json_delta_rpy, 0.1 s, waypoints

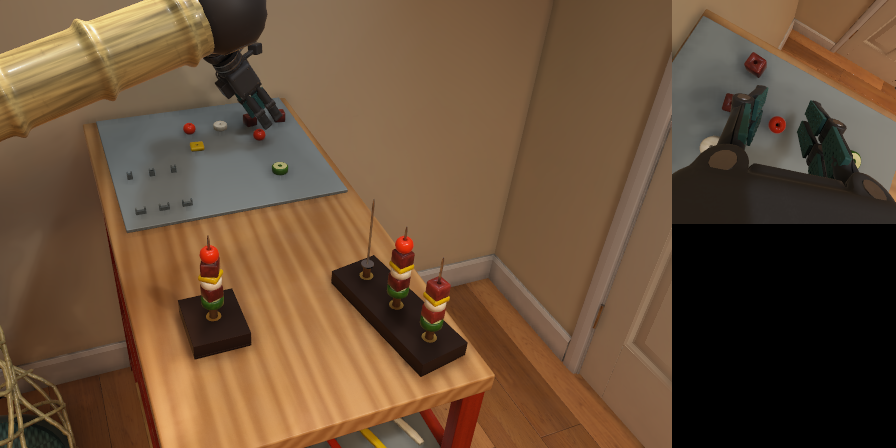R 789 278 76, 51 7 -86, 15 -99 0, 52. Base. Camera 305 -1060 803, 37 72 -59, 90 -42 5

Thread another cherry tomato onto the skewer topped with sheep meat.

{"arm": {"position": {"x": 1.0, "y": -1.4, "z": -1.5}, "rotation": {"roll": 0.0, "pitch": 0.0, "yaw": -0.5}}, "base": {"forward": 0.0, "left": 0.1, "turn_left": 0.0}}
